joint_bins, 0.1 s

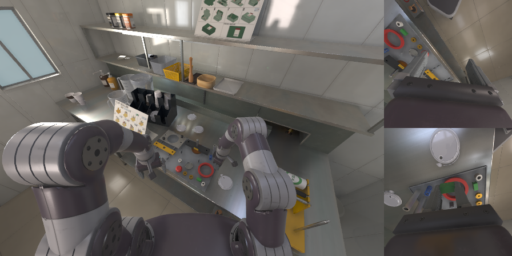R joints -3 35 29 92 2 23 -52, 451 -167 135, 1 1 -100, -80 59 0, 33. L joints 0 -4 23 126 0 35 16, 321 187 296, 1 0 -100, -28 96 -1, 94. Torso joints 851. Base. Camera 24 0 882, 72 0 -69, 0 -100 0

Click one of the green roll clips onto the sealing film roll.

141 124 127 130 128 130 107 3 128 128 128 128 128 128 128 255 128 128 128 128
